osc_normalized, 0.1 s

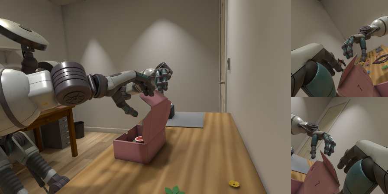R 816 -153 238, 32 59 -74, 35 65 67, 68, tips 22 14 154, 30 102 155, 6 102 155. L 838 69 237, 17 -64 -75, -19 72 -67, 69, tips 21 -14 153, 30 -102 154, 6 -103 154. Base. Camera 1033 -727 351, -32 93 -16, 95 32 -6

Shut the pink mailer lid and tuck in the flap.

[0.011, 0.001, -0.003, 0.000, 0.000, 0.000, -0.15, 0.000, 0.000, 0.000, 0.000, 0.000, 0.000, 0.000, 0.000, 0.000, 0.008, -0.006, -0.008, 0.000, 0.000, 0.000, -0.15, 0.000, 0.000, 0.000, 0.000, 0.000, 0.000, 0.000, 0.000, 0.000, 0.000, 0.000, 0.000]
